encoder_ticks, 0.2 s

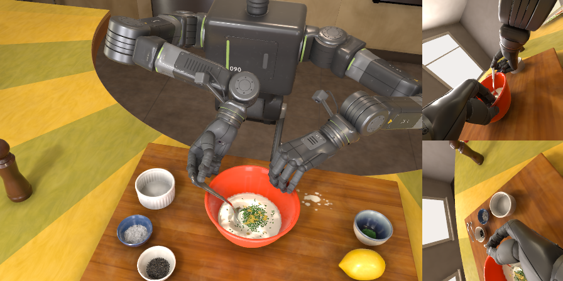R joints 116 11 -103 98 -125 94 58, 590 -20 158, 98 14 -11, 0 -63 -78, 0, tips 15 42 124, 21 53 125, 7 54 126, -10 42 56, -22 41 51. L joints 85 57 -64 108 92 -49 -2, 525 139 122, 23 -29 -93, -57 73 -37, 0, tips 17 -42 123, 21 -55 125, 5 -51 124, -12 -49 121, -27 -51 109. Torso joints 240. Camera 1064 116 720, -71 -17 -68, -24 97 1
3365,2168,872,3168,622,3113,2713,0,15,42,124,21,53,125,7,54,126,-10,42,56,-22,41,51,3010,2692,1323,3276,3090,1486,2023,0,17,-42,123,21,-55,125,5,-51,124,-12,-49,121,-27,-51,109,240

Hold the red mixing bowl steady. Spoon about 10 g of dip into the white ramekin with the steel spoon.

3364,2168,872,3168,622,3113,2714,0,21,78,103,19,35,115,4,32,112,-11,44,55,-22,42,51,3010,2692,1323,3275,3090,1486,2024,0,20,-76,103,19,-34,115,5,-43,119,-12,-44,119,-27,-50,109,240
